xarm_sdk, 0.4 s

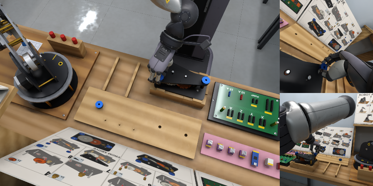R 494 -64 98, 0 0 -100, 93 -38 0, 17, tips 16 25 104, 21 55 105, 4 54 104, -8 36 47. Base. Camera 809 -19 661, -39 -14 -91, -31 95 -2
arm.set_servo_cartesian([494.3, -63.6, 97.5, 179.9, -0.3, 67.7])
arm.set_gripper_position(175)
arm.move_thumb(15.8, 25.3, 103.7)
arm.move_index(20.6, 54.7, 104.9)
arm.move_middle(4.4, 54.3, 104.3)
arm.move_ring(-8.2, 35.7, 46.9)
base.move(0.0, 0.0, 0.0)

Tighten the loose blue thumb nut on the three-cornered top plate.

arm.set_servo_cartesian([494.8, -63.2, 97.4, 180.0, -0.2, 47.9])
arm.set_gripper_position(0)
arm.move_thumb(20.7, 53.3, 91.2)
arm.move_index(17.2, 39.8, 99.6)
arm.move_middle(4.3, 41.5, 98.3)
arm.move_ring(-8.1, 35.0, 47.6)
base.move(0.2, 0.0, 0.0)
